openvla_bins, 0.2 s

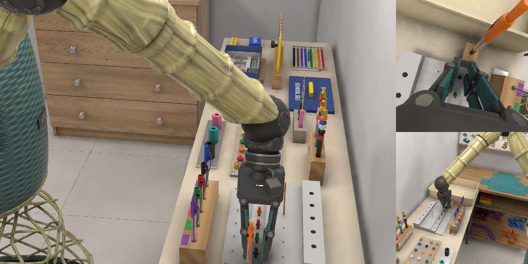R 106 206 983, -6 99 11, -99 -7 13, 19. Camera 744, 0 -85 -52

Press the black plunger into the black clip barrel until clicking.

128 128 128 128 128 128 3
